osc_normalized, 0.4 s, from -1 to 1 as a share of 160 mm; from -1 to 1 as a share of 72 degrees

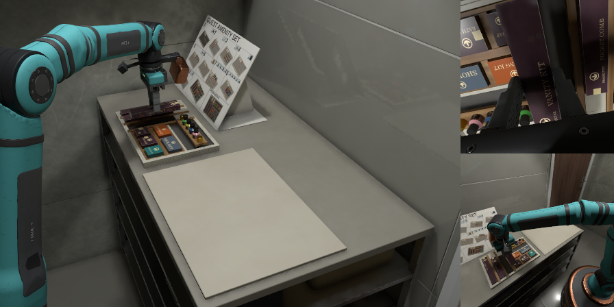R 484 601 100, 0 -1 -100, -12 99 -1, 35. Camera 311 -718 744, 26 81 -53, 95 -30 1

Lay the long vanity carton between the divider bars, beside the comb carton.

[-0.038, 0.117, -0.203, 0.000, 0.000, 0.000, 0.43]
